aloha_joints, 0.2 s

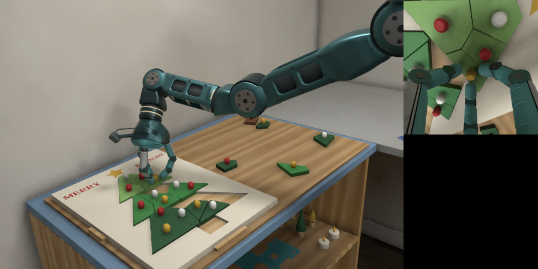R joints -22 55 44 41 -102 90, 568 277 49, 0 1 -100, 50 -86 -1, 28, tips 0 -23 152, 19 11 152, -19 11 152. Torso joints 604. Base. Camera -279 785 566, 72 -58 -39, -64 -76 -6
[-0.388, 0.964, 0.766, 0.716, -1.774, 1.564, 0.19, 0.000, -0.023, 0.152, 0.019, 0.011, 0.152, -0.019, 0.011, 0.152, 0.604, 0.000, 0.000, 0.000]

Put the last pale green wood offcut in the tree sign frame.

[-0.357, 0.939, 0.895, 0.734, -1.816, 1.673, 0.05, 0.000, -0.017, 0.151, 0.012, 0.007, 0.149, -0.013, 0.008, 0.149, 0.604, 0.000, 0.000, 0.000]
